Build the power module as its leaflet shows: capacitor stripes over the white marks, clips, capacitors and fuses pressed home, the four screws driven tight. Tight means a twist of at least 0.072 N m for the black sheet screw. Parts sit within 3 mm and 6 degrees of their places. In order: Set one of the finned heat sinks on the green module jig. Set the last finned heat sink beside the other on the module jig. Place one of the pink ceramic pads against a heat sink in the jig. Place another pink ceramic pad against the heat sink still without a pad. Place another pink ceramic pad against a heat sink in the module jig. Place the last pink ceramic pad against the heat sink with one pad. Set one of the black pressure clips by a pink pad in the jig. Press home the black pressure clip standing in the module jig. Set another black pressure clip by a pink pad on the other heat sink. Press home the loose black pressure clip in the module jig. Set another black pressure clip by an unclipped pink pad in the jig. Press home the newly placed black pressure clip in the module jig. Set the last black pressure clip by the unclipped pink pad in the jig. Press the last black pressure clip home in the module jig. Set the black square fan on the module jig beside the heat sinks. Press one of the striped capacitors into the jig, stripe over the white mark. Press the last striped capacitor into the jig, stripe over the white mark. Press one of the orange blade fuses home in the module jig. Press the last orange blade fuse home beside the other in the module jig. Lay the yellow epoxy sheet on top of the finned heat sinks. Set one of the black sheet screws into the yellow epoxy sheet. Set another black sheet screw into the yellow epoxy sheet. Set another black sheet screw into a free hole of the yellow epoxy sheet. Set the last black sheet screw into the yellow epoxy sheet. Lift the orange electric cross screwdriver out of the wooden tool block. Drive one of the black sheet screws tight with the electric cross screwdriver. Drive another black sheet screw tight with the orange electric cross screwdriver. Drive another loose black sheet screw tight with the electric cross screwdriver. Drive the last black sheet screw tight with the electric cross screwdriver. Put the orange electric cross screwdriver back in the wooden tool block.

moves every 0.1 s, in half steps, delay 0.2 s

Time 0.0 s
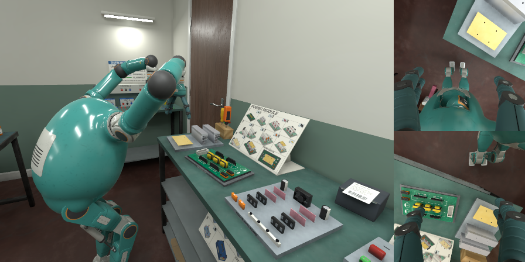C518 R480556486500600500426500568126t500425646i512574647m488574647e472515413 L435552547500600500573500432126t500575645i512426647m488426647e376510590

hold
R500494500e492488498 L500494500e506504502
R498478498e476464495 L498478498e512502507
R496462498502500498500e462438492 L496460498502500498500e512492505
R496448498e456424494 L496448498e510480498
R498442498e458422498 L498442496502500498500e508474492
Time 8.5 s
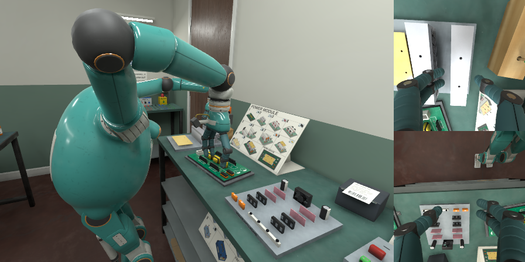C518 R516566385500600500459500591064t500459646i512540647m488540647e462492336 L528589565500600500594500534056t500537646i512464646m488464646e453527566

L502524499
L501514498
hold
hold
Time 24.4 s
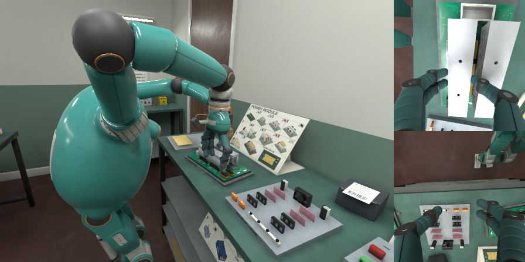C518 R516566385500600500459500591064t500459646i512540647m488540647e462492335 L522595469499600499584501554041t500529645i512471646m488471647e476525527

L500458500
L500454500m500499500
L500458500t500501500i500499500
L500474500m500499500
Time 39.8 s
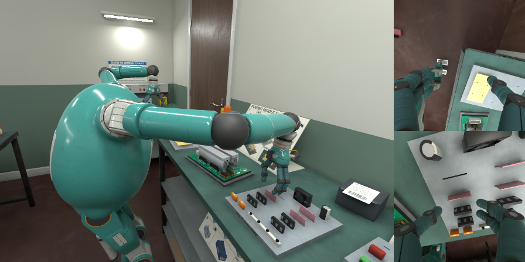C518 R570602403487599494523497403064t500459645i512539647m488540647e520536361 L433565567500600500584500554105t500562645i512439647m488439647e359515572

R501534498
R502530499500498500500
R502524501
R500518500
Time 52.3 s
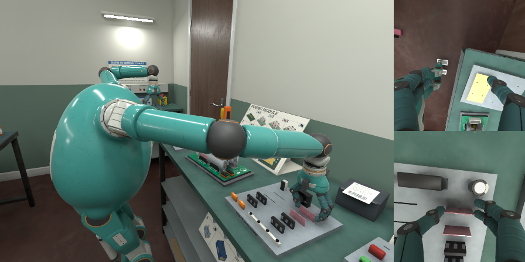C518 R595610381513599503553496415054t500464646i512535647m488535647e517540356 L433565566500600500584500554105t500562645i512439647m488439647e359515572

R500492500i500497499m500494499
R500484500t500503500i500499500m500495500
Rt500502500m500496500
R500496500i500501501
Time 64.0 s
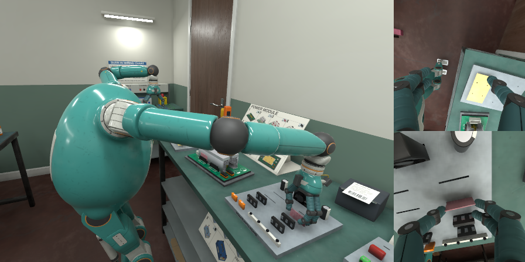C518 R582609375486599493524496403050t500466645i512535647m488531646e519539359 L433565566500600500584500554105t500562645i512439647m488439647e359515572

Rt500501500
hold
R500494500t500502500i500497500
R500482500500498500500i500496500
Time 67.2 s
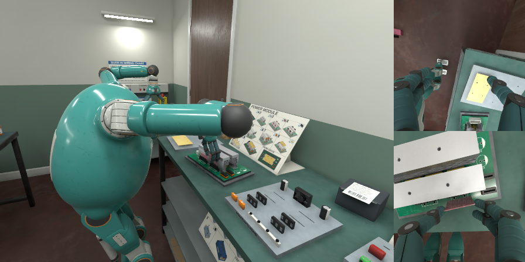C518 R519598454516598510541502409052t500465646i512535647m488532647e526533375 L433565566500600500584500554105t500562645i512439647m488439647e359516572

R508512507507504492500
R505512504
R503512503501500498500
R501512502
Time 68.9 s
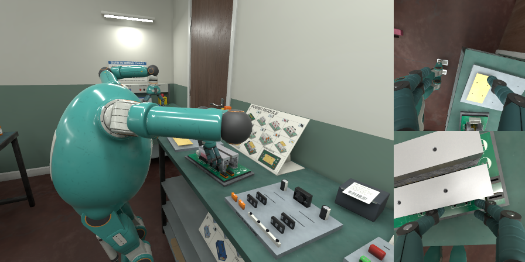C518 R522604455523596514538504408057t500462646i512537647m488536647e526538375 L433565566500600500584500554105t500562645i512439647m488439647e359516572

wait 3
R496496499
R493490496
R494478494
R497464497
R501452498
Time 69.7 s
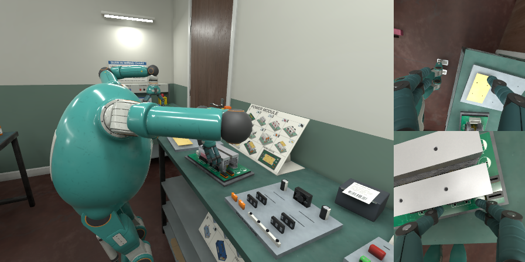C518 R521603455523596514538504408059t500461646i512538647m488537647e526538375 L433565567500600500584500554105t500562645i512439647m488439647e359516572

R503442497e494460492
R511446485499498502500
R523462472496498505500
R537486455495496509500
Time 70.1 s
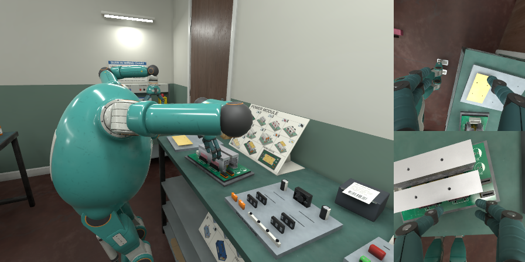C518 R521593454523596514538504408059t500461646i512538647m488537647e525531374 L433565567500600500584500554105t500562645i512439647m488439647e359516572

R549506442494494513500
R559520428491492516500
R569524418488490517500
R573524411488490519500
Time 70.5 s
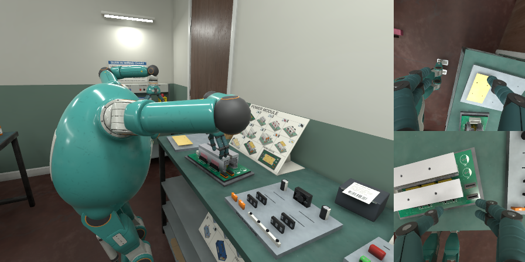C518 R528589445517598511541503409059t500461646i512538647m488537647e520528363 L433566567500600500584500554105t500562645i512439647m488439647e359516572

R573526411490488520500
R575526412490488518500e489504482
R575526412488490517500e497504495
R569524416488490517500
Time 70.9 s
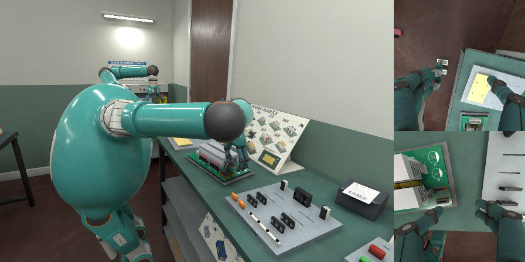C518 R543594425501600504548503412059t500461646i512538647m488537647e515529354 L433565566500600500584500554105t500562645i512439647m488439647e359516572

R559522428490490514500
R549518442493492510500
R536514457493494508500
R523508472496496505500
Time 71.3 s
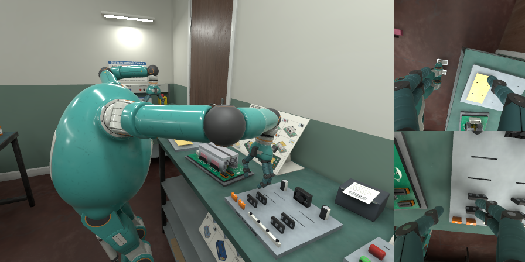C518 R558600407488599496553503416059t500461646i512538647m488537647e516531354 L433565566500600500584500554105t500562645i512439647m488439647e359516572

R510504488498498501500
hold
hold
hold
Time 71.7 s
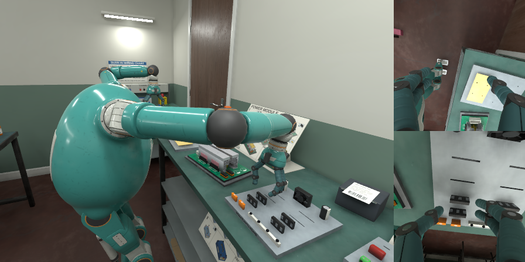C518 R563602400483598492556503417059t500461646i512538647m488537647e517533356 L433565566500600500584500554105t500562645i512439647m488439647e359516572

hold
R502514501t500501500i500499500
R502528501t500505499i500496499m500496500
R502532501t500502500i500497500m500498500
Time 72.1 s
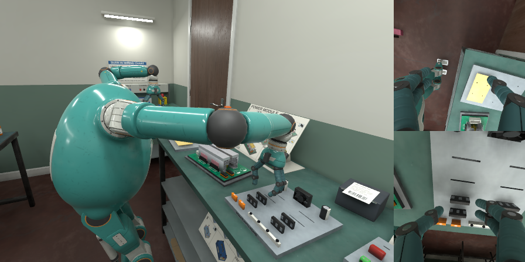C518 R563602400483598492556503417059t500461646i512538647m488537647e517533356 L433565566500600500584500554105t500562645i512439647m488439647e359516572

R502528501t500507499i500495500m500495500
R502524501t500499500i500499500m500499500
R500516500501500498500t500499500
R500508500i500501500m500501500
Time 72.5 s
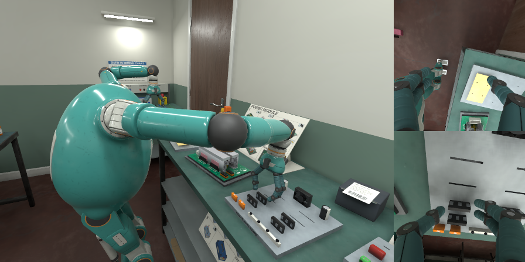C518 R564608400483598492556503417053t500465645i512535647m488535647e518536357 L433566566500600500584500554105t500562645i512439647m488439647e359516572

hold
hold
hold
Rt500505500i500495500m500495500
hold
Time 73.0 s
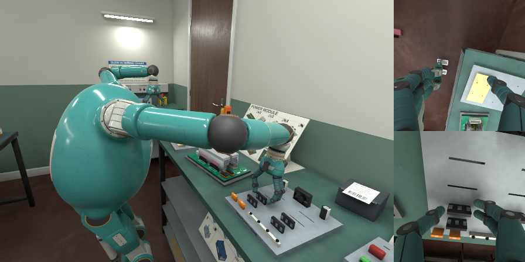C518 R564610400484598492556502417053t500464645i512534647m488535647e518537357 L433565566500600500584500554105t500562645i512439647m488439647e359516572

Rt500505500i500495500m500495500
Rt500505500i500495500m500495500
Rt500505500i500495500m500495500
Rt500508498i500494499m500494499
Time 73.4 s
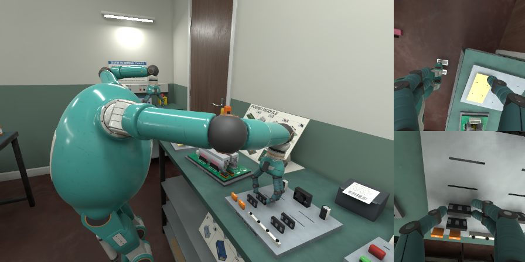C518 R564610400484598492556502417044t500469646i512530647m488530647e518537357 L433565566500600500584500554105t500562645i512439647m488439647e359516572

Rt500515495i500490497m500488497
Rt500520493i500487496m500484495
R500488500t500516495i500491497
R501466498t500515496i500494499m500481495
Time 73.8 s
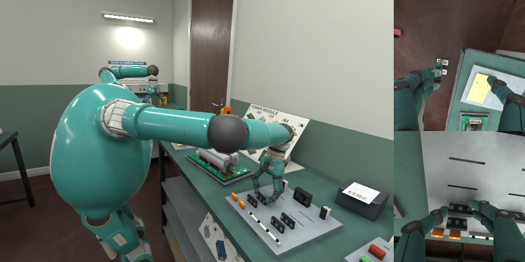C518 R564610400484598492556503417036t500473645i512522645m488530647e518537357 L433565567500600500584500554105t500562645i512439647m488439647e359516572

R499446502t500512497i500499500m500483496
R497434510t500509498i500502501m500485497
R492436527t500507498i500504501m500486497
R487452548500498500500t500505499i500505502m500488498
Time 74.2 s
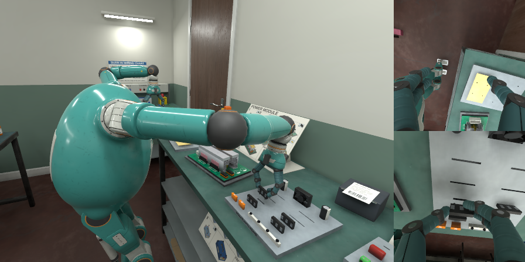C518 R564602401484598492556502417031t500475644i512514643m488531647e517534356 L433565566500600500584500554105t500562645i512439647m488439647e359516572

R480468573499496502500t500504499i500504501m500489498e520488537
R474478599499494502500i500503501e526492554
R469480616500494500500m500488498
R467480622500494500500
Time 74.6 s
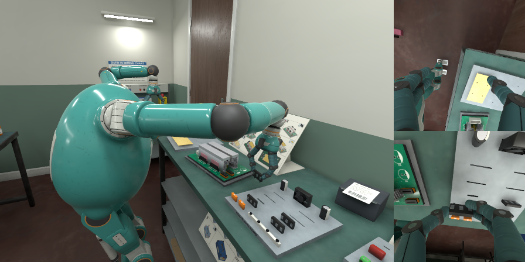C518 R561593411484598492557503418034t500474645i512519645m488531647e519531360 L433566566500600500584500554105t500562645i512439647m488439647e359516572

R467484624500492500500t500507498m500487497
R467480624502492501500
R466478626502494501500t500508498i500499500
R467480624500494500500
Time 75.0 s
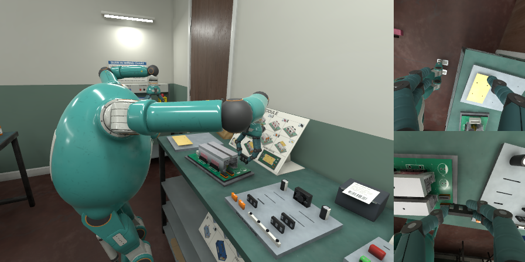C518 R553588441485598491562502422035t500473645i512520645m488530647e526531377 L433566567500600500584500554105t500562645i512439647m488439647e359515572

R466482626500492500500
R466482626502492499500
R468484618502494499500
R473488605500494500500
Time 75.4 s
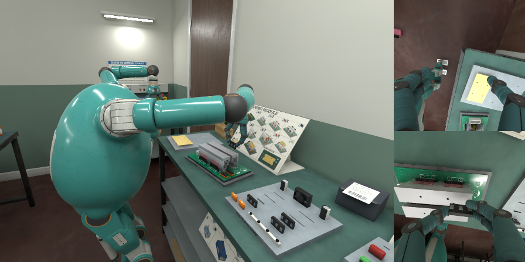C518 R546583469485598490566503425035t500473645i512519645m488530647e529531401 L433565566500600500584500554105t500562645i512439647m488439647e359515572

R476506585500496500500
R483532562
R491558537t500507499i500501500m500489498
R497580516
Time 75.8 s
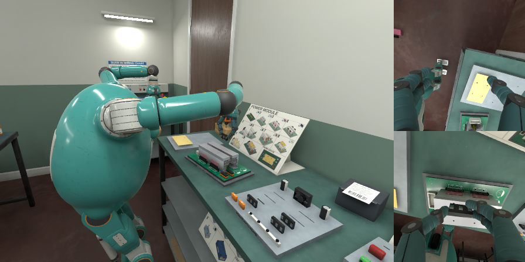C518 R540583490485598490569503427035t500473645i512519645m488530647e525530424 L433566567500600500584500554105t500562645i512439647m488439647e359515572

R500580506
R500566500t500506499m500490498
R500542500i500501500
R500518500t500505499m500491498
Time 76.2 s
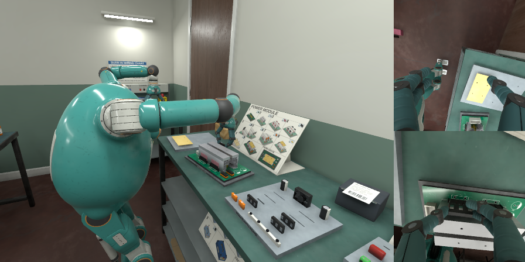C518 R539599494486598490569503428035t500473645i512520645m488530647e523538429 L433566566500600500584500554105t500562645i512439647m488439647e359515572

R500504500
Rm500490498
hold
R498502499500498500500
R496506499498496501500
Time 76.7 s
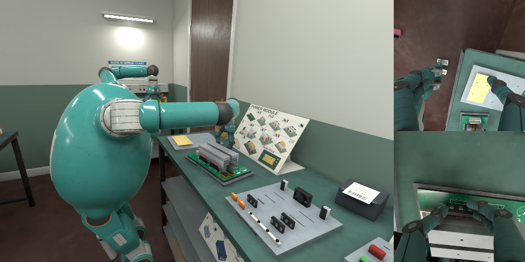C518 R539603494486599490569503428036t500472646i512521645m488530647e523541428 L433565566500600500584500554105t500562645i512439647m488439647e359515572

R496510499498496501500
R498514499
R498514499
R496512499
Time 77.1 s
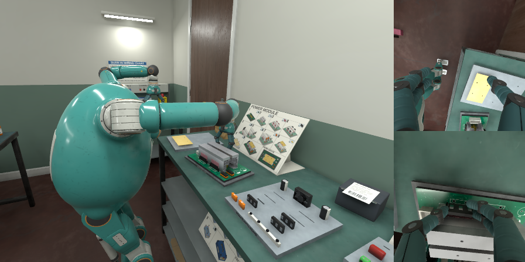C518 R538605493485598489570502429036t500472646i512521645m488530647e523542429 L433565567500600500584500554105t500562645i512439647m488439647e359515572

R496508499
R499506498
R501506498
R500508500
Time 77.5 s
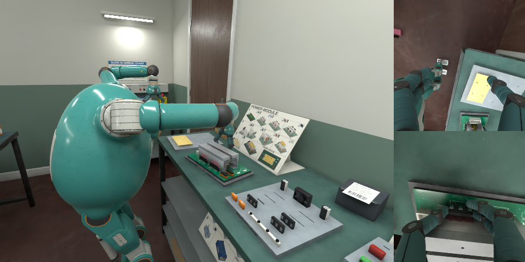C518 R538607493486598489571502429036t500472646i512521645m488530647e523543429 L433565566500600500584500554105t500562645i512439647m488439647e359515572

hold
hold
Rt500504499i500501501
Rt500502499i500503501m500492498
